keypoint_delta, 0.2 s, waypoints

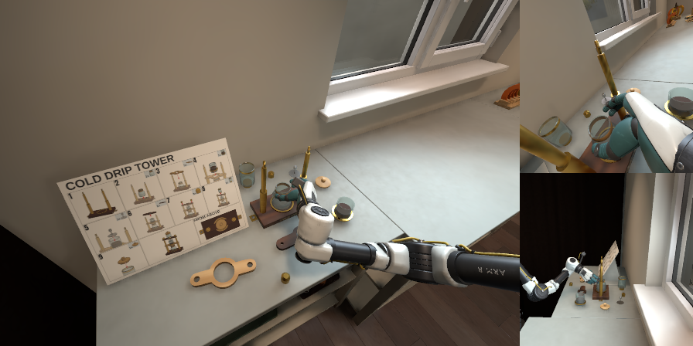R 91 562 507, -58 56 59, 71 -1 70, 63, tips 15 8 125, 24 86 126, 6 86 126, -10 40 63, -22 39 56. Base. Camera 662, 1 69 72, 100 -1 0

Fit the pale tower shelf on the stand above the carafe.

R513480477496500497502500504t500499500i500500500m500502500r500500502l500500501 B500500500
